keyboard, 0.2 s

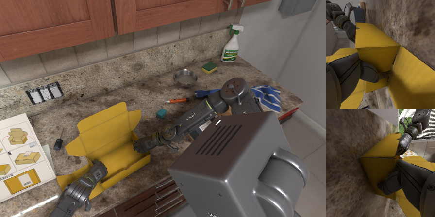R -68 837 543, -38 76 52, -80 1 -60, 3, tips 7 33 101, 14 49 104, 3 49 104, -11 50 102, -23 50 92. L -247 845 423, -44 70 56, -79 -1 -61, 0, tips 13 -34 104, 18 -44 105, 3 -43 105, -10 -42 102, -24 -41 91. Base. Camera 868, 3 73 69, 100 -4 0

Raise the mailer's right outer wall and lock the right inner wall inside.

R> x3 L> d1 r9 s3 k1 l1 thumb -4 25 14 index 2 -18 11 middle -1 -6 3 ring -1 -4 2 little 0 -2 1
